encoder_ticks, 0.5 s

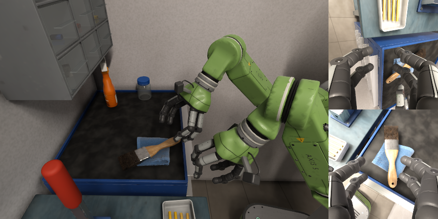R joints -18 11 61 61 147 124 -154, 624 28 130, 46 34 -82, 67 -73 7, 64, tips 18 -40 147, 18 40 147, -18 40 147, -18 -40 147. L joints -13 -15 73 84 106 156 -48, 520 130 98, 44 2 -90, 88 19 43, 38, tips 18 27 147, 18 -27 147, -18 -27 146, -18 27 147. Torso joints 636. Camera 561 414 502, 18 -77 -61, -98 -22 -1
1841,2175,2747,2746,3719,3464,293,64,18,-40,147,18,40,147,-18,40,147,-18,-40,147,1904,1873,2876,3001,3251,3820,1503,38,18,27,147,18,-27,147,-18,-27,146,-18,27,147,636

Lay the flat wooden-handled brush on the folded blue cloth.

1841,2151,2776,2756,3699,3499,274,64,18,-40,147,18,40,147,-18,40,147,-18,-41,147,1904,1873,2876,3002,3251,3819,1504,38,18,27,147,18,-27,147,-18,-27,147,-18,27,147,636
